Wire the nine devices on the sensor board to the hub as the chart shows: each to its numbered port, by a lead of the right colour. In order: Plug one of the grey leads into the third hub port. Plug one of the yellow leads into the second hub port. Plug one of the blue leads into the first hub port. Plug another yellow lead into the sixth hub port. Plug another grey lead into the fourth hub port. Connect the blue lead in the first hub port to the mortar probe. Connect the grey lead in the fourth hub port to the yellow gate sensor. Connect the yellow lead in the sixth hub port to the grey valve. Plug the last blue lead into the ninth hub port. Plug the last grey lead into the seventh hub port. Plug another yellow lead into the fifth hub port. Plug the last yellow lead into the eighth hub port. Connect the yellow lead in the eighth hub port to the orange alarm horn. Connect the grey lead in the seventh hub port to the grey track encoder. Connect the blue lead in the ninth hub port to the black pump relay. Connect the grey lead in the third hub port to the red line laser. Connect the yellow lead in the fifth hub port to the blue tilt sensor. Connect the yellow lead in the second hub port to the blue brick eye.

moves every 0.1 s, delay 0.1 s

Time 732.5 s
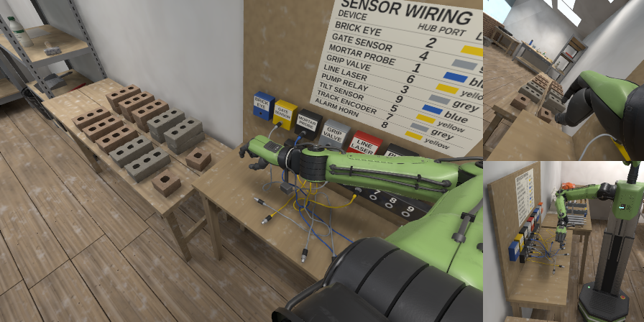C546 R505620369460584537435446553015t515526624i515568626m507543574r490540566e602573304 E466546

hold
hold
hold
hold
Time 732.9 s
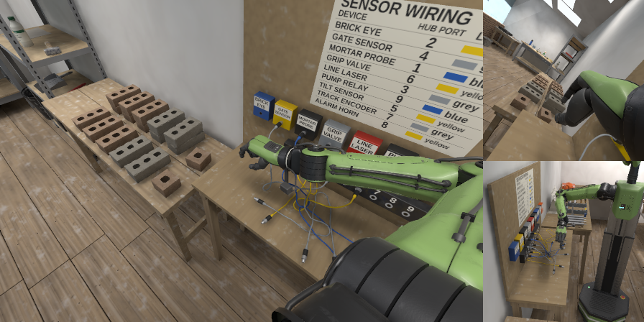C546 R505620369461584537435446553015t515526624i515568626m507543574r490540566e602573304 E466546

hold
hold
hold
hold
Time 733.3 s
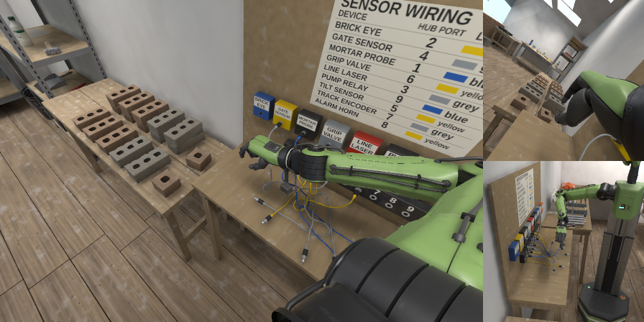C546 R505620369461584537435446553015t515526624i515568626m507543574r490540566e602573304 E466546

hold
hold
hold
hold
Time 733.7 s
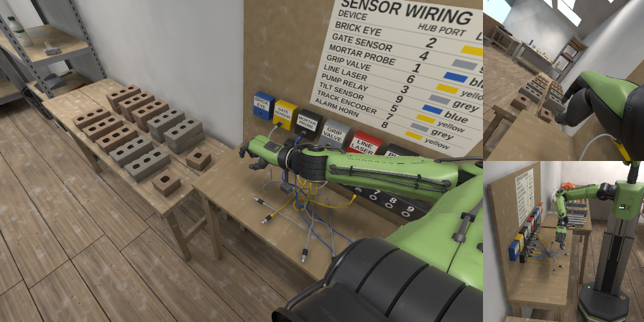C546 R505620369461584537435446553015t515526624i515568626m507543574r490540566e602573304 E466546

hold
hold
hold
hold
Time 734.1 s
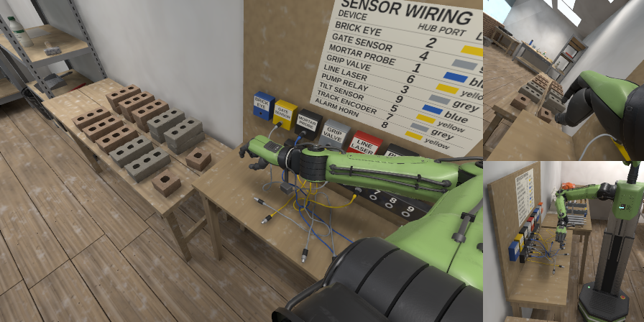C546 R505620369461584537435446553015t515526624i515568626m507543574r490540566e602573304 E466546

hold
hold
hold
hold
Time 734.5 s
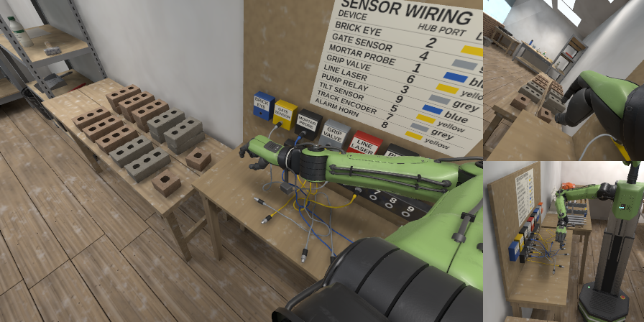C546 R505620369461584537435446553015t515526624i515568626m507543574r490540566e602573304 E466546

hold
hold
hold
hold
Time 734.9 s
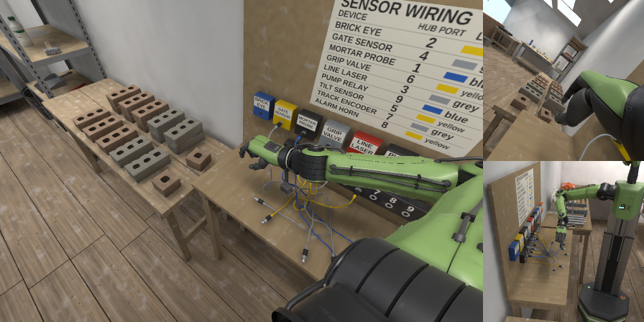C546 R505620369461584537435446553015t515526624i515568626m507543574r490540566e602573304 E466546

hold
hold
hold
hold
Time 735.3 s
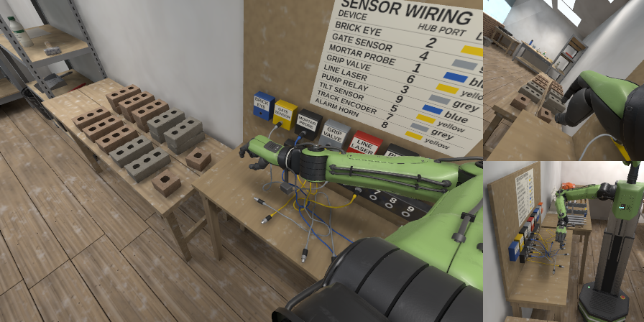C546 R505620369461584537435446553015t515526624i515568626m507543574r490540566e602573304 E466546

hold
hold
hold
hold
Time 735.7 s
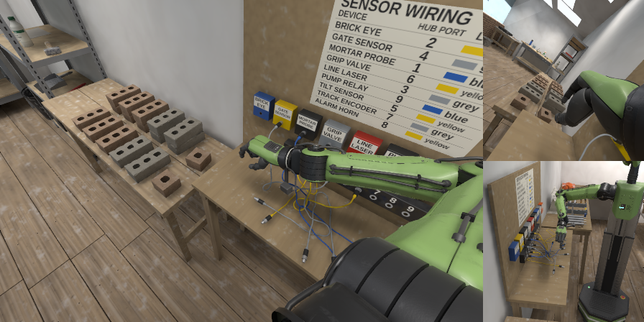C546 R505620369461584537435446553015t515526624i515568626m507543574r490540566e602573304 E466546

hold
hold
hold
hold
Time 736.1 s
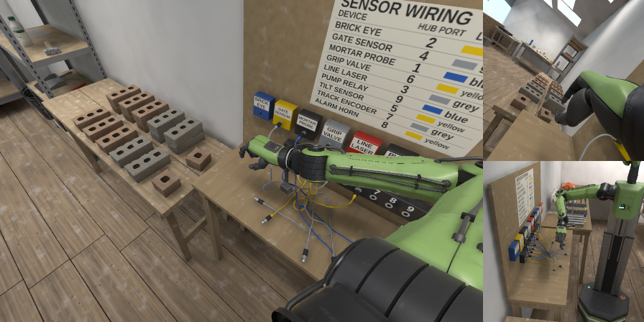C546 R505620369461584537435446553015t515526624i515568626m507543574r490540566e602573304 E466546

hold
hold
hold
hold
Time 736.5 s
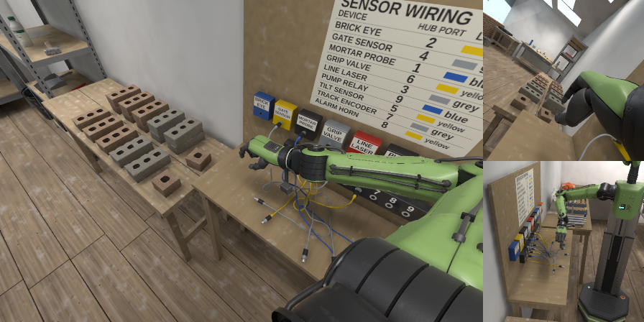C546 R505620369461584537435446553015t515526624i515568626m507543574r490540566e602573304 E466546

hold
hold
hold
hold
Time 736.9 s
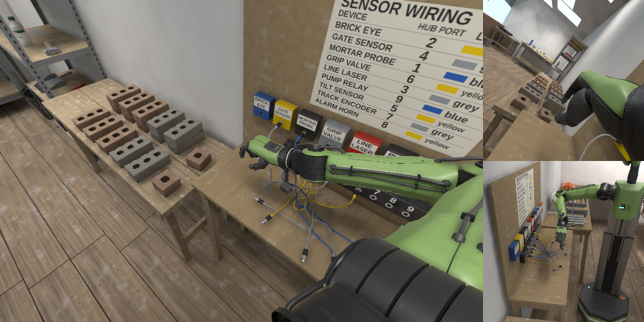C546 R505620369461584537435446553015t515526624i515568626m507543574r490540566e602573304 E466546

hold
hold
hold
hold
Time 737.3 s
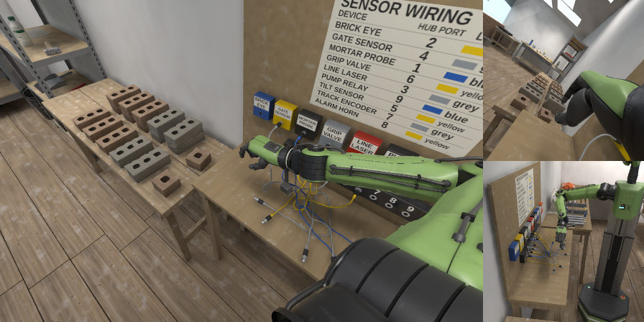C546 R505620369461584537435446553015t515526624i515568626m507543574r490540566e602573304 E466546

hold
hold
hold
hold
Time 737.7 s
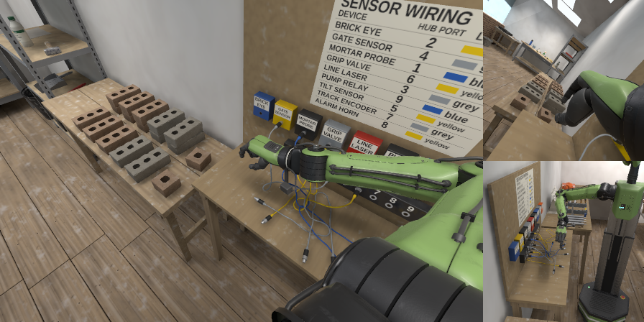C546 R505620369461584537435446553015t515526624i515568626m507543574r490540566e602573304 E466546

R500501499
R503504498499503498500
R506508496498507496500
R511512494497511494500
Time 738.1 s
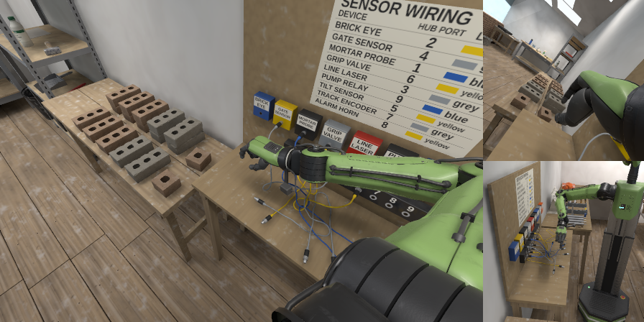C546 R505621368462585537435447555015t515526624i515568626m507543574r490540566e602573304 E466546

R515514492496513492500
R519514491496514491500
R522514491497514490500
R524515490497515490500
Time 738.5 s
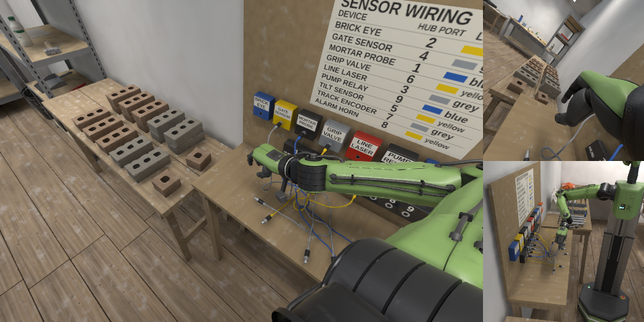C546 R512627366479590538441457569015t515526624i515568626m507543574r490540566e602573303 E466546

R526515488496515491500
R527515486496515491500
R529514486496516491500
R530514486496516492500
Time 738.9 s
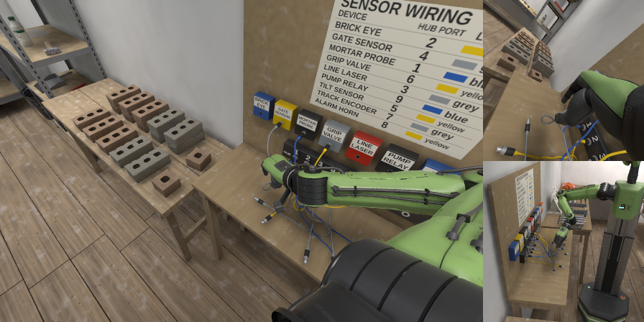C546 R525635360503594535455470584015t515526624i515568626m507543574r490540566e604576300 E466546

R531514485496515492500
R532515485496515491500
R532514484496516491500
R533514484496516492500
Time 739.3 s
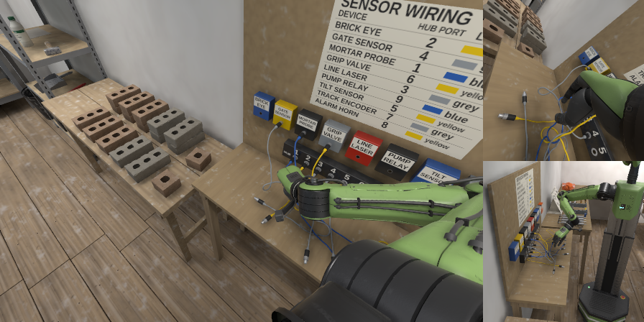C546 R538640354519594528471479593015t515526624i515568626m507543574r490540566e604578297 E466546

R533514484496516492500
R532514484496516492500
R532514483495516492500
R532514483495515491500
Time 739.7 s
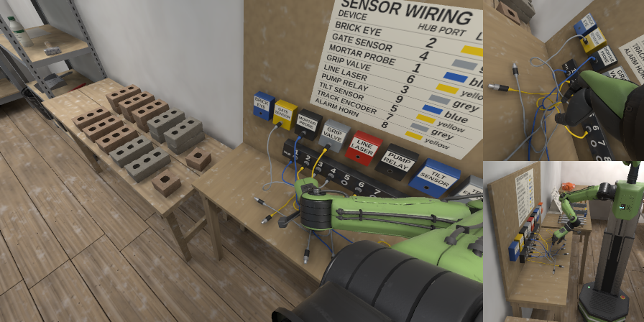C546 R553646347535592515492486599015t515526624i515568626m507543574r490540566e605582292 E466546

R532514484495515491500
R532514484496516492500
R532514484496516492500
R531514484496516492500
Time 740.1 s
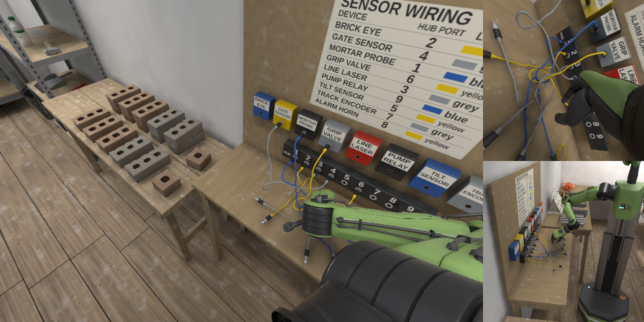C546 R567652339548588499515493599015t515526624i515568626m507543574r490540566e605588286 E466546

R531515484496516492500
R532515484496516492500
R531516484496515492500
R530516485496515492500
